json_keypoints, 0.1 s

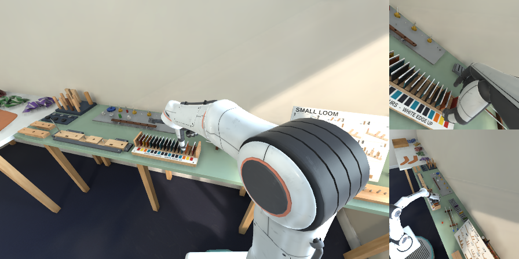R 621 191 94, 2 -4 -100, 97 -26 3, 51, tips 21 17 177, 21 116 179, 9 62 105, -14 57 94, -31 56 84. Camera 27 156 643, 78 -1 -62, -1 -100 0
{"arm": {"points": [618.4, 196.1, 213.5, 586.4, 200.3, 92.6, 654.7, 182.0, 94.6], "thumb": [21.4, 16.9, 176.8], "index": [21.0, 116.5, 178.5], "middle": [9.1, 61.5, 105.2], "ring": [-13.9, 57.2, 93.9], "little": [-30.8, 55.9, 83.8]}}

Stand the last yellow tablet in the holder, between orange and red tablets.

{"arm": {"points": [624.2, 185.9, 238.6, 591.6, 190.3, 117.8, 660.5, 171.8, 119.6], "thumb": [21.5, 17.1, 176.8], "index": [21.0, 116.7, 178.5], "middle": [9.1, 61.8, 104.7], "ring": [-13.9, 57.1, 94.0], "little": [-29.6, 55.4, 84.4]}}
